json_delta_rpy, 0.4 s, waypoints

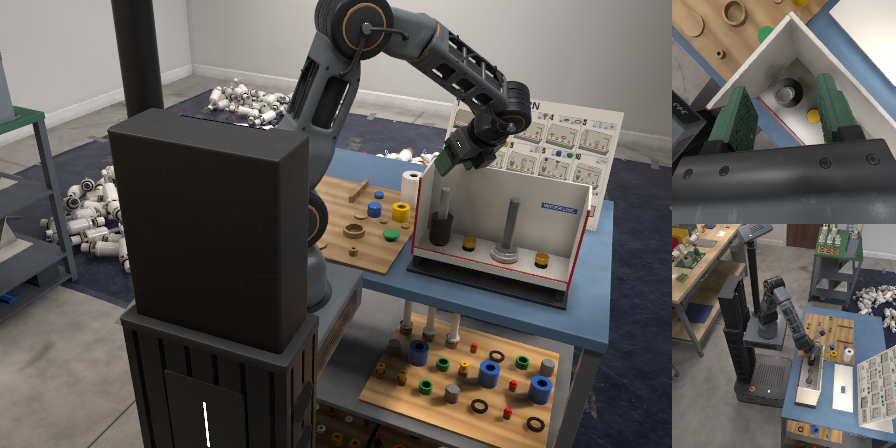R 389 -220 244, 39 49 -78, 79 -62 0, 56. Base. Camera -730 -365 701, 83 29 -48, 35 -94 3

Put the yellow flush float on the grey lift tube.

{"arm": {"position": {"x": 47.0, "y": 13.1, "z": 27.7}, "rotation": {"roll": 0.2, "pitch": 0.1, "yaw": 15.1}}}
